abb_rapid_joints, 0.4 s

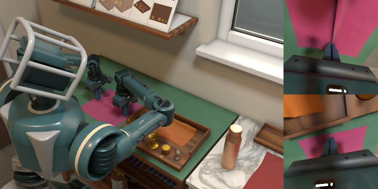R joints 83 4 -89 80 82 -90 -13, 454 51 17, 0 -1 -100, -100 2 0, 2. L joints 91 52 -100 103 -91 81 -41, 458 245 19, 0 0 -100, -100 3 0, 3. Torso joints 276. Base. Camera -368 -743 983, 61 51 -60, 63 -77 -2
T_ROB_R: MoveAbsJ [82.5,4.3,-88.8,79.6,82.5,-89.8,-13.3], vmax, fine, tool0;
T_ROB_R: g_MoveTo 2.0;
T_ROB_L: MoveAbsJ [91.4,52.2,-99.9,103.1,-91.2,81.4,-40.7], vmax, fine, tool0;
T_ROB_L: g_MoveTo 3.1;
Set_torso [276.5];
Set_base [0.0,0.0,0.0];

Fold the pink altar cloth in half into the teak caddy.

T_ROB_R: MoveAbsJ [87.5,4.5,-84.1,80.5,86.5,-95.5,-12.9], vmax, fine, tool0;
T_ROB_R: g_MoveTo 0.9;
T_ROB_L: MoveAbsJ [97.3,52.9,-95.8,103.6,-85.9,89.1,-41.1], vmax, fine, tool0;
T_ROB_L: g_MoveTo 0.0;
Set_base [0.0,0.1,0.0];
